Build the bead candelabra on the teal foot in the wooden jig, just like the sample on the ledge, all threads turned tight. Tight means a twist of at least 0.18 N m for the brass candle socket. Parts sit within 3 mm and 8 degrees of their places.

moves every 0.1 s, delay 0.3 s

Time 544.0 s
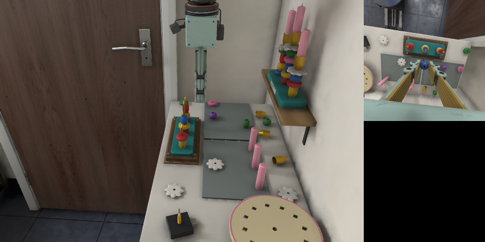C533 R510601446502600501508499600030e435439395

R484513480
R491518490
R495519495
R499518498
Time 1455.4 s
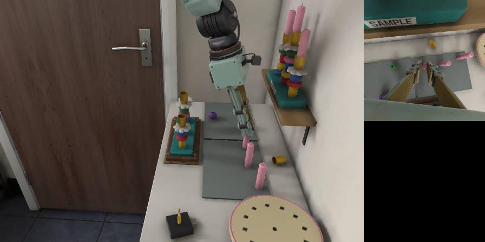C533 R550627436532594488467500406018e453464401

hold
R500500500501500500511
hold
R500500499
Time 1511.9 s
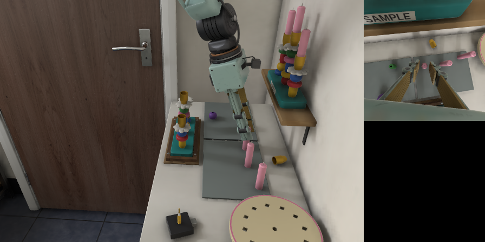C533 R550628436532594489467500406036e453464401

hold
hold
R500500500500500500493
R500500500500500500504
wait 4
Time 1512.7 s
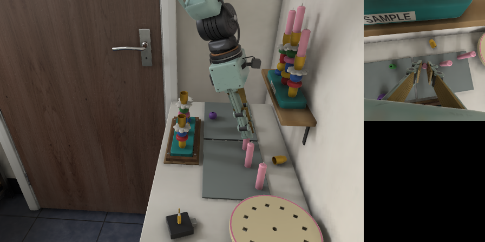C533 R550628436532594488467500406018e453464401

R500491500
R500484500
R499490501
R500504501
R501512500
R500510500
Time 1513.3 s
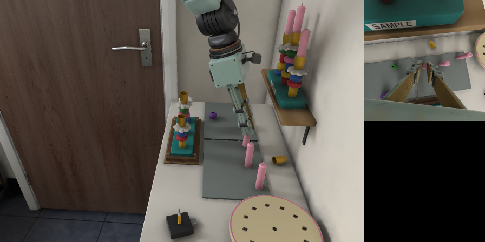C533 R549624436532594489467500406018e452461400

R500506500
R500502500
hold
hold
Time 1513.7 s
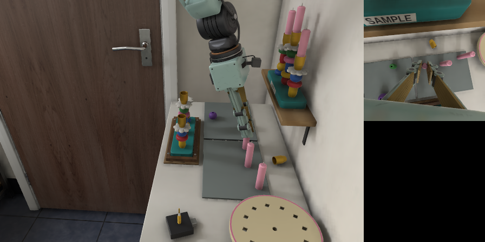C533 R550628436532594488467499406018e453464401

R500501500500500500511
hold
R500500500
hold
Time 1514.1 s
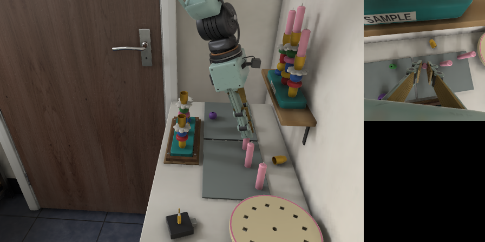C533 R550628436532594488467500406019e453464401

hold
hold
hold
hold
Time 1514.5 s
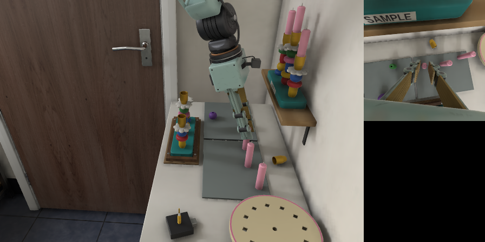C533 R550628436532594488467500406030e453464401

hold
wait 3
R500483500
R500468500500500500506
R499467500
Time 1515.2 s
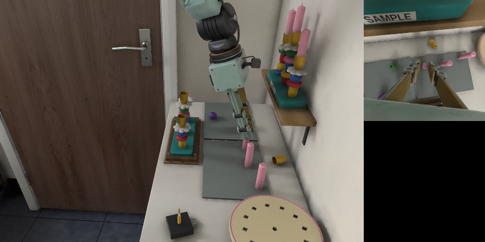C533 R549628436532594488467500406030e453464401

R500481500
R500493500
hold
hold
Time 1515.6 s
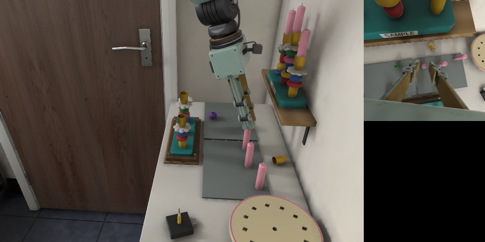C533 R549616436532594489467500406036e449457399

R500500500
hold
hold
hold
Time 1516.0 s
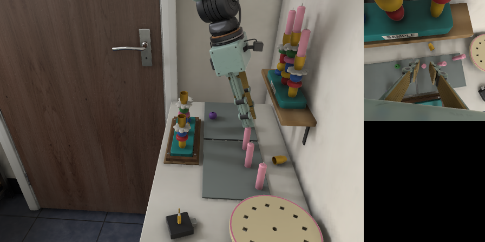C533 R549616436532594488467500406036e449457399

R500516500
R500530500
R501533500
R500522500
R499510500501500499500
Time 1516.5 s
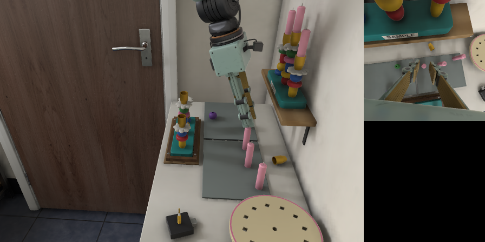C533 R549622436532594488467499406036e451460400

R499505500
hold
R500500500500500500478
hold
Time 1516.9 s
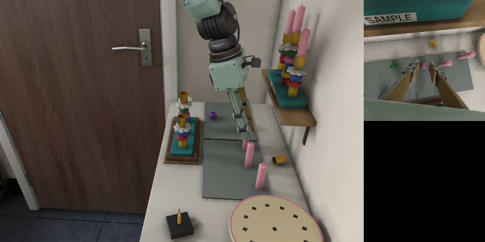C533 R549628436532594489467500406036e453464401

hold
hold
hold
hold
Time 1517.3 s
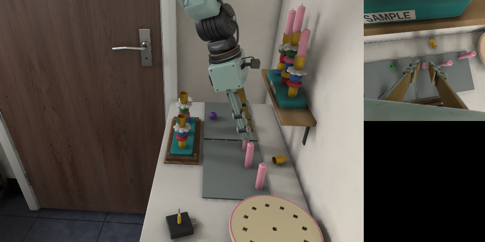C533 R549628436532594489467500406020e453464401

R500500500500500500493
R500500500500500500504
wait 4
R500491500
R500484500
R500490500
R501504500
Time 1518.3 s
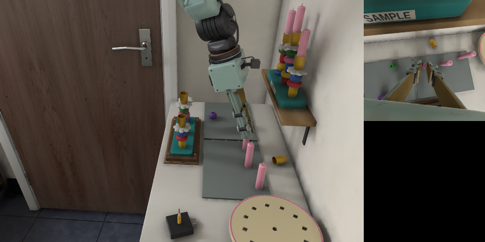C533 R549628436532594489467500406018e452463401

R501512500
R500510500
R500506500
hold
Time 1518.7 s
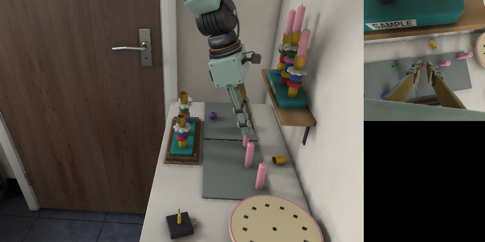C533 R550626436532594489467500406018e452463401

hold
hold
R500501500500500500511
hold
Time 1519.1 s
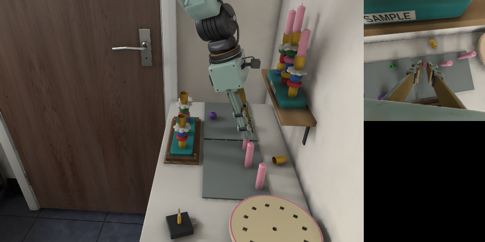C533 R549628436533594489467500406018e453464401

hold
hold
hold
hold
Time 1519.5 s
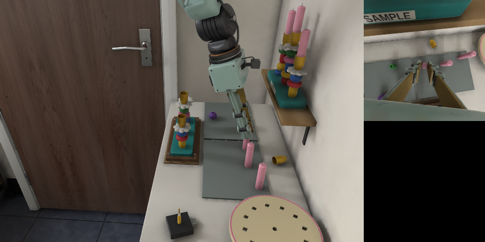C533 R550628436533594489467500406030e453464401

hold
hold
hold
hold
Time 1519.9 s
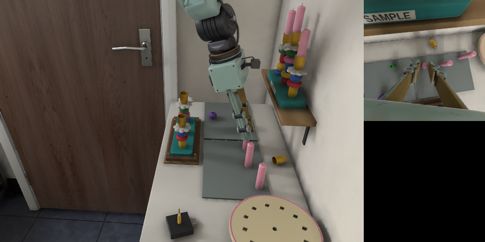C533 R549628436533594489467500406030e453464401

hold
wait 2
R500483500
R500467500500500500506
R499466500
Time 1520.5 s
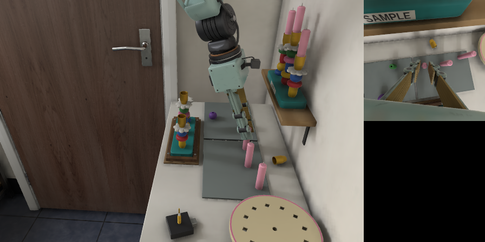C533 R549628436533594489467500406030e453464401

R500480501
R500493500
R500496500
hold
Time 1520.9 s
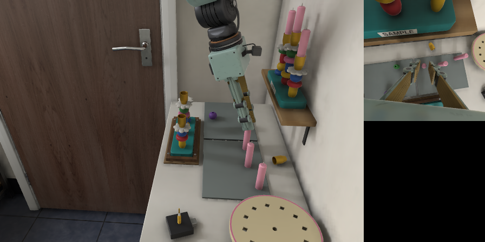C533 R549617436533594489467501406036e449457399

hold
hold
R500500500
hold
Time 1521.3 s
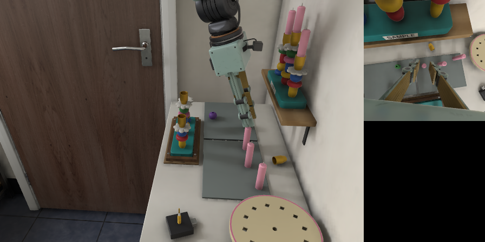C533 R549616436532594489467500406036e449456399

hold
R500516500
R500530500
R501533500
R500522500500500500500
R500510500
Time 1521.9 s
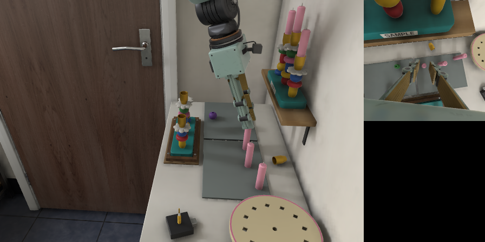C533 R549622436532594489467500406036e451460400

hold
hold
R500499500500500500478
hold
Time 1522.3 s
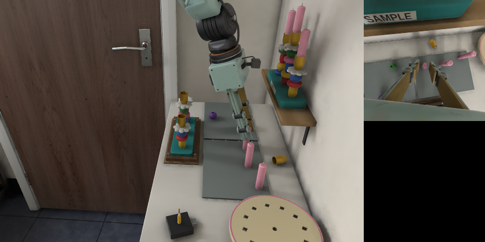C533 R550628436532594488467500406036e453464401

hold
hold
hold
hold
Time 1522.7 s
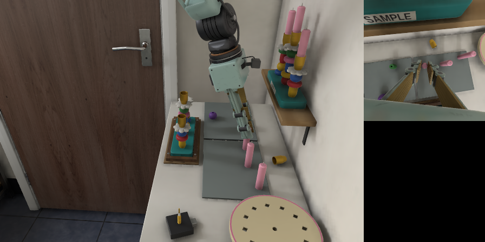C533 R550628436532594488467500406019e453464401

R500500500500500500493
R500500500500500500504
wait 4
R500491500
R500484500
R499490500
R500504500
R501512500
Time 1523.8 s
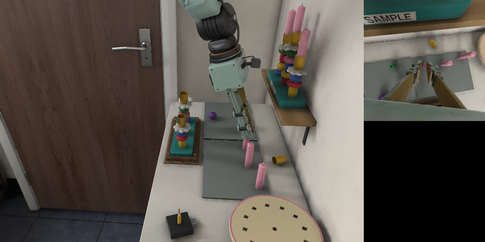C533 R549624436532594489467500406018e452462401

R500510500
R500506500
hold
hold
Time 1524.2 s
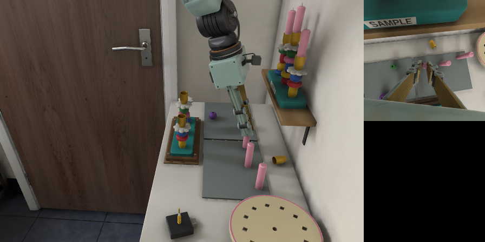C533 R549627436532594488466500406018e453464401

hold
R500501500500500500511
hold
hold
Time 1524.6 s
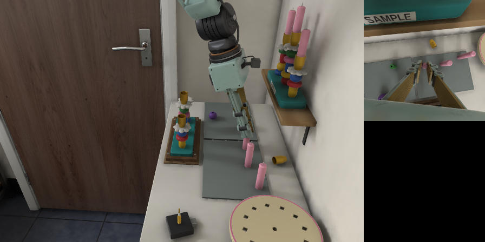C533 R549628436532594488467500406018e453464401

hold
hold
hold
hold
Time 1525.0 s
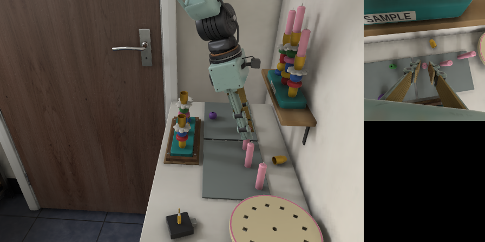C533 R549628436532594488467500406030e453464401

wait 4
R500483500
R500467500500500500506
R499466500
R500481500
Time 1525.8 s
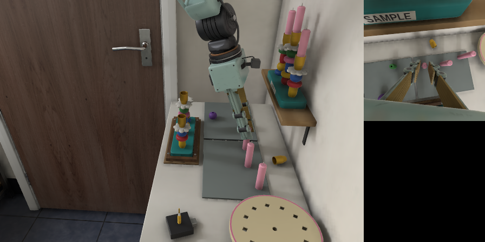C533 R550626436532594488467500406030e452462401

R500494500
hold
hold
hold
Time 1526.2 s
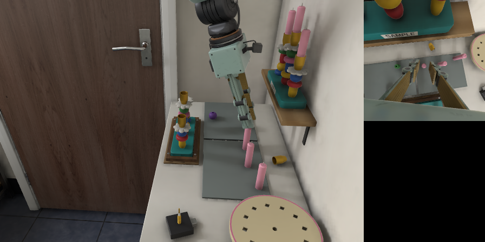C533 R549616436532594489467500406036e449456399

hold
hold
R501515500
R501529500
R501533500
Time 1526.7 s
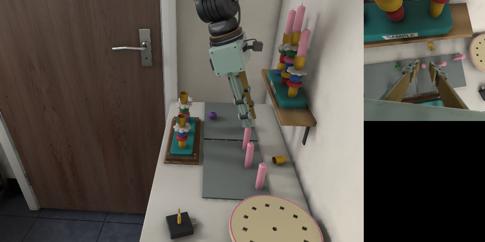C533 R549616436532594488467500406036e449457399

R499522500
R500510500
hold
R500500500
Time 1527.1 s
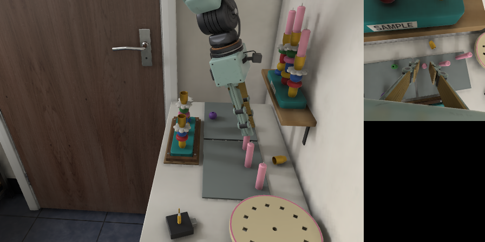C533 R550627436532594488466500406036e452463401

R499499500500500500478
hold
R500500500
hold
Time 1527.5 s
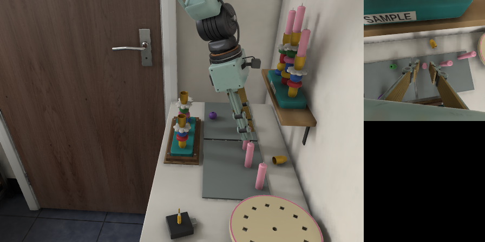C533 R550628436532594488467500406036e453464401

hold
hold
hold
R500500500500500500493
